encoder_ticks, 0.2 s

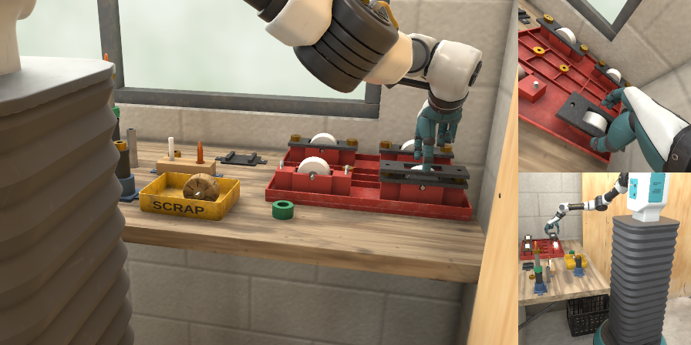R joints 12 54 63 67 -50 -23, 430 -638 101, 0 0 -100, 100 -8 0, 67, tips 15 5 124, 24 87 125, 7 88 125, -10 40 66, -21 39 60. Torso joints 447. Base. Camera -547 -434 406, 93 12 -34, 13 -99 1
2182,2667,2759,2806,1474,1786,67,15,5,124,24,87,125,7,88,125,-10,40,66,-21,39,60,447,0,0,2048

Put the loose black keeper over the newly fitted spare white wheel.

2197,2649,2730,2799,1481,1761,68,15,5,124,24,87,125,7,89,125,-10,40,65,-21,39,60,447,0,0,2048
